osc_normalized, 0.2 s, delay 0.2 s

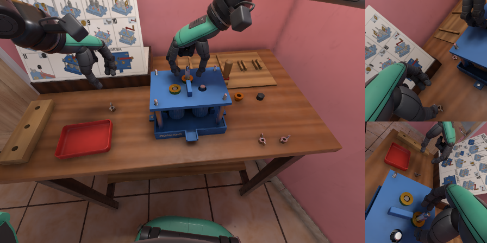R 506 39 990, -1 4 -100, 5 100 4, 43, tips 15 18 124, 24 75 125, 6 76 126, -10 41 64, -21 39 58. L 461 258 991, -1 0 -100, -99 17 0, 39, tips 15 -19 125, 24 -74 125, 6 -74 126, -10 -40 66, -21 -39 60. Base. Head 6 46. Camera 141 9 1267, 58 8 -81, 11 -99 -2

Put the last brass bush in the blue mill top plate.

[0.040, -0.099, 0.046, 0.001, -0.002, -0.213, 0.10, 0.000, 0.000, 0.000, 0.000, 0.000, 0.000, 0.000, 0.000, 0.000, 0.000, 0.000, 0.000, 0.000, 0.000, 0.000, 0.000, 0.000, 0.000, 0.000, 0.000, 0.000, 0.17, 0.000, 0.000, 0.000, 0.000, 0.000, 0.000, 0.000, 0.000, 0.000, 0.000, 0.000, 0.000, 0.000, 0.000, 0.000, 0.000, 0.000, 0.000, 0.000, 0.000]
